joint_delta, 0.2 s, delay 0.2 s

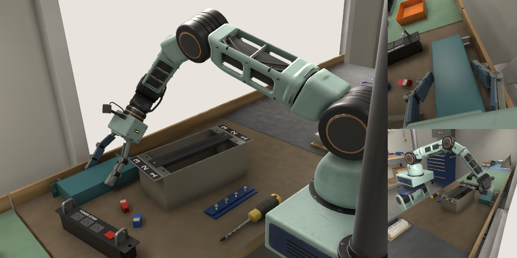R joints -10 66 -17 67 68 69 55, 655 215 41, 0 71 -70, 100 0 0, 100. Torso joints 393. Base. Camera -281 625 639, 70 -57 -44, -65 -75 -6

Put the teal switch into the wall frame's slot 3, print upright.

R500500500500500499500461 B500500500
